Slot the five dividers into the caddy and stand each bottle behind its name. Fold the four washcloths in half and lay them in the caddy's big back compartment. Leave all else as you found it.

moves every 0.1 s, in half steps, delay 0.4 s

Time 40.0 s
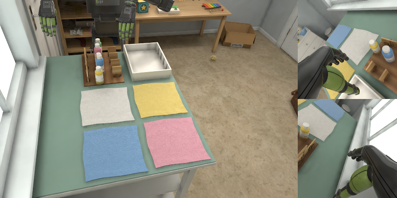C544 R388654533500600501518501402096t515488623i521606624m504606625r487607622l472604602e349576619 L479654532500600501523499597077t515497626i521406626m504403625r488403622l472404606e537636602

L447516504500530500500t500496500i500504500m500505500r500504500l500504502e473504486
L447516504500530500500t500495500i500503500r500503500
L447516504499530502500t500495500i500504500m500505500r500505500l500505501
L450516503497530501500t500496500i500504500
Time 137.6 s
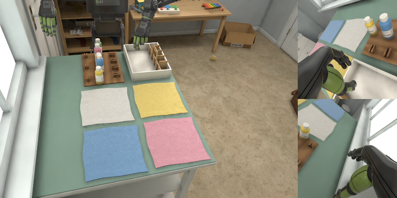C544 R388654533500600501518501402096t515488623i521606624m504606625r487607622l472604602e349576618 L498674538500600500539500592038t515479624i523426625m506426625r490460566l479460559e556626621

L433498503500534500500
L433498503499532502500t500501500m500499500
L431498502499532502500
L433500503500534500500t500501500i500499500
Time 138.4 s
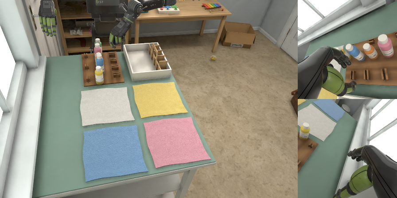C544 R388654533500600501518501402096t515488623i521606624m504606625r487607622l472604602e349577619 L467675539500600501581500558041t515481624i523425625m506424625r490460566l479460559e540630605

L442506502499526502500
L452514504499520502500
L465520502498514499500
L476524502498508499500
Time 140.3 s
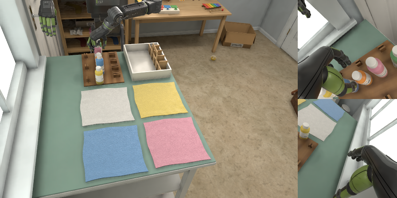C544 R388654533501600501518501402096t515488623i521606624m504606625r487607622l472604602e349576619 L442682539499600501597501524043t515482624i523424625m506424625r490460566l479460559e520636594

L502530501t500500501i501500500m500501500r500499500
L502532501t500496500i500502500m500502500r500500499
L502530501t500501500i500501500m500501500r500500501
L502524501m500501500
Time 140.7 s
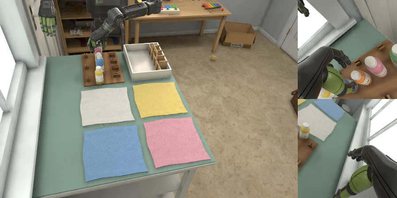C544 R388654533501600501518501402096t515488623i521606624m504606625r487607622l472604602e349576619 L442685539499600501597501524042t515481624i523425625m506425625r490460566l479460559e520638594

L502518501m500499500
Lm500499500
L501500503
Lt500494500i500506500m500506500
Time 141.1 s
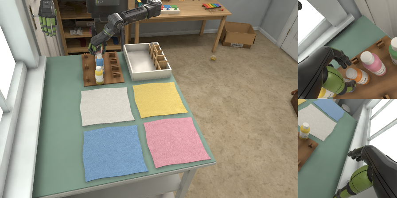C544 R388654533501600501518501402096t515488623i521606624m504606625r487607622l472604602e349576619 L442691538499600501597501524038t515479624i524426625m506427625r490460566l479460559e520641594

Lt500498500i500502500m500501500r500500499
Lt501491499i500504500m500504499r500500498l500500499
Lt500496500i500505500m500505500r500500499l500501501
Lm500505500
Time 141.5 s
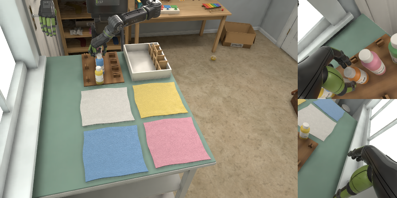C544 R388654533501600501518501402096t515488623i521606624m504606625r487607622l472604602e349576619 L442693538499600501597501524038t515480624i524427625m506427625r490460567l479460559e520643594

Lt499498500i500505500m500504500r500500501
Lt500497500i500505500m500505500
Lt500496500
Lt500498499i500502499m500501499
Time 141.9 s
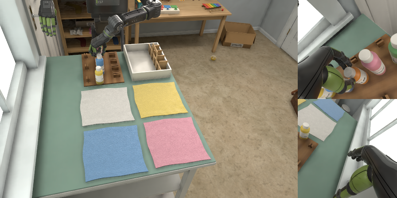C544 R388654533501600501518501402096t515488623i521606624m504606625r487607622l472604602e349576619 L442693538499600501597501524025t515473624i524433625m506433625r490460565l479461560e520643594

Lt501490497i499504498m500502498r500499498l500499498
Lt502484495i499507497m500505497r500500497l501500497
Lt502483496i498508498m500506498l501500497
Lt502484496i498509498m500507498r500500497l501500497
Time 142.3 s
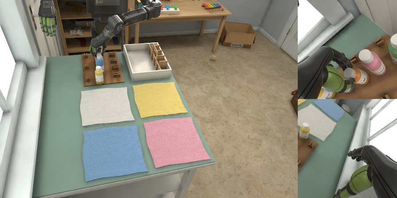C544 R388654533501600501518501402096t515488623i521606624m504606625r487607622l472604602e349576619 L442693538499600501597501524022t515473625i524436626m506436625r490460566l479461560e520643594

Li498510497r500500497
Li499511497m499508497l500500497
Lt501488497i499509498m499506498r500500497l500500498
Lt501489497i499508498l500500498
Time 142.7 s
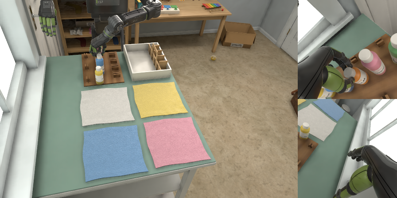C544 R388654533501600501518501402096t515488623i521606624m504606625r487607622l472604602e349576619 L442693538499600501597501524020t515470624i524435625m506436625r491460563l479461557e520643594

Lt501488496m500505498r499499497l500499498
L501496503t501487496
L501492503
L501486503r500499498l500499499
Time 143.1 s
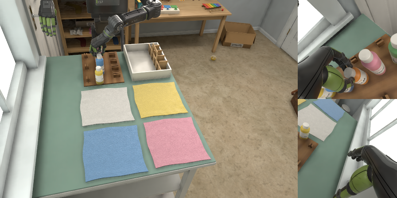C544 R388654533501600501518501402096t515488623i521606624m504606625r487607622l472604602e349576619 L442693538499600501597501524020t515471624i524436626m506436625r491460560l479461554e520643594

L501480503
L503474503
L505468504e503478499
L509460503t501485496i498509497m500506498r500498499l500499499
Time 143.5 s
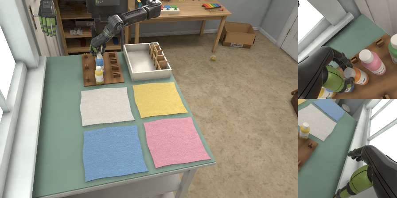C544 R388654533501600501518501402096t515488623i521606624m504606625r487607622l472604602e349576619 L442692538499600501597501524020t515471624i524436626m506436625r490459558l479460552e520643594

L513452505t502483494i498510496m500507497
L515448506t502481494i498511496m500508497
L517446506
L520448509
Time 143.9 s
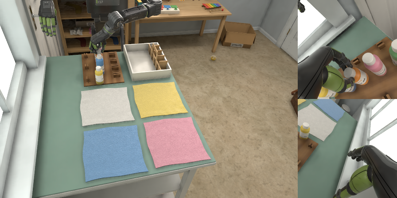C544 R388654533501600501518501402096t515488623i521606624m504606625r487607622l472604602e349576619 L442687538499600500597501524020t515471624i524436626m506436625r490458556l478459552e520640594

L526456516
L537466526e536478518
L546478538
L554486545
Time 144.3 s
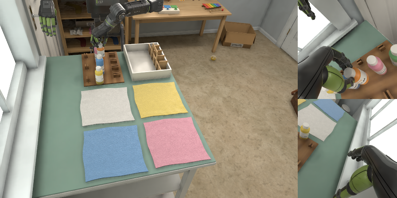C544 R388654533501600501518501402096t515488623i521606624m504606625r487607622l472604602e349576619 L446675539499600500597501524019t515470624i523436625m506436625r490457555l478458551e523633595

L559492549
L560492552
L560494552
L560494552e557500547
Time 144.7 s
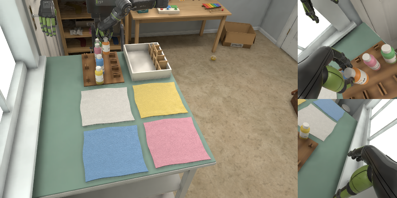C544 R388654533501600501518501402096t515488623i521606624m504606625r487607622l472604602e349577619 L454670545499600500597501524019t515470624i523436625m506436625r490457555l478458551e530630599

L560494552e554496550
L560494552
L560494552
L558492551
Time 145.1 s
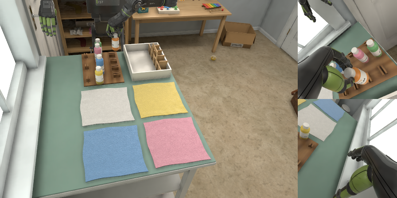C544 R388654533501600501518501402096t515488623i521606624m504606625r487607622l472604602e349576619 L468669557499600500597501524019t515470624i523436625m506436625r490457555l478458551e547631610

L558494551
L558494551
L558494551
L559494547
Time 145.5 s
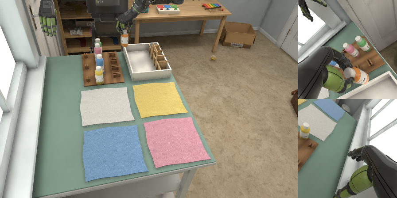C544 R388654533501600501518501402096t515488623i521606624m504606625r487607622l472604602e349577619 L480668566499600500597501524019t515470624i523436625m506436625r490457555l478458551e556632619

L561496544e527498561
L561496537
L561496531
L561500525
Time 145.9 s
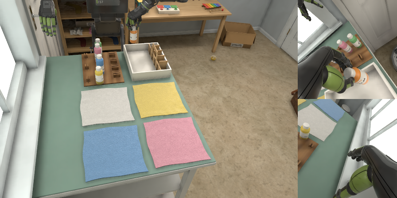C544 R388654533501600501518501402096t515488623i521606624m504606625r487607622l472604602e349577618 L493667577500600499597501524019t515470624i523436625m506436625r490457555l478458551e565633633

L561500520
L561500520
L561500520
L555502518
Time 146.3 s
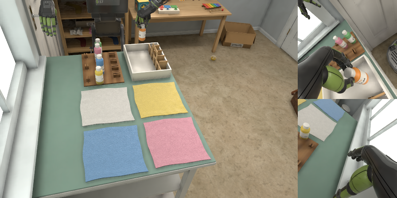C544 R388654533500600501518501402096t515488623i521606624m504606625r487607622l472604602e349576618 L506667584500600500597501524019t515470624i523436625m506436625r490457555l478458551e570634646

L546504515
L532506512
L518508509
L507506505
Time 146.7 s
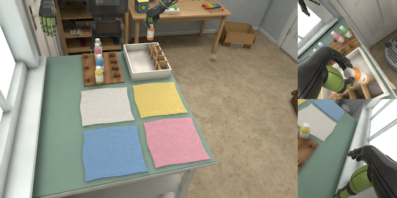C544 R388654533500600501518501402096t515488623i521606624m504606625r487607622l472604602e349576618 L520668588500600500597501524019t515470624i523436625m506436625r490457555l478458551e573636656

L501504503
hold
hold
hold
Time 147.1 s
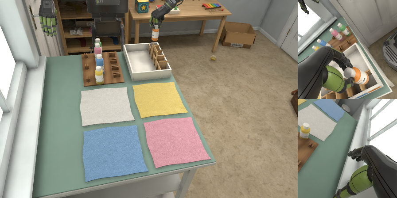C544 R389654533500600501518501402096t515488623i521606624m504606625r487607622l472604602e349576618 L526670590500600500597500524019t515470624i523436625m506436625r490457555l478458551e574637661

hold
hold
L496498501
L494498500
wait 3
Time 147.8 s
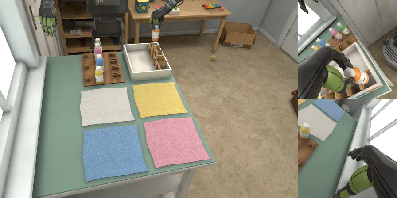C544 R389654533500600501518501402096t515488623i521606624m504606625r487607622l472604602e349576618 L526670590500600500597500524019t515470624i523436625m506436625r490457555l478458551e574637661

L499500504
L497502503
L497506501
L496510501
L496516501
L497522501
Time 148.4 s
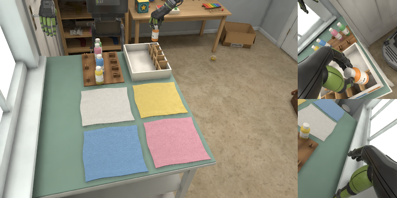C544 R389654533500600501518501402096t515488623i521606624m504606625r487607622l472604602e349576618 L525671590500600500597500524019t515470624i523436625m506436625r490457555l478458551e574637661

L499530502
L499534502
L499536502
L499536502
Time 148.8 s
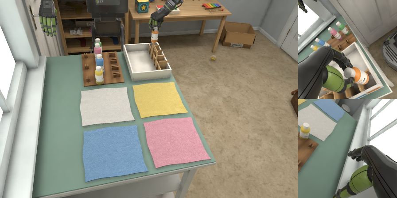C544 R388654533500600501518501402096t515488623i521606624m504606625r487607622l472604602e349576618 L525674590500600500597500524019t515470624i523436625m506436625r490457555l478458551e574638661

L499536504
L497534501
L497530501
L499524502
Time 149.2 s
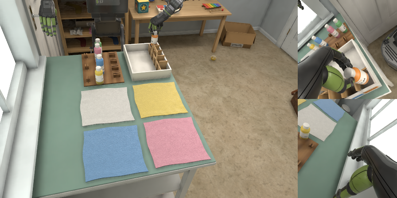C544 R389654533500600501518501402096t515488623i521606624m504606625r487607622l472604602e349576618 L525681590500600500597500524019t515470624i523436625m506436625r490457555l478458551e574639662

L499516502
L499508502
L499506502
L497508501
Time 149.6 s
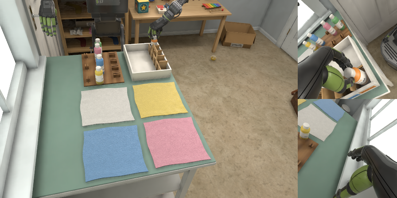C544 R389654533500600501518501402096t515488623i521606624m504606625r487607622l472604602e349576618 L525689590500600500597500524019t515470624i523436625m506436625r490457555l478458551e574641662

L497506501
L499502502
hold
L499498504
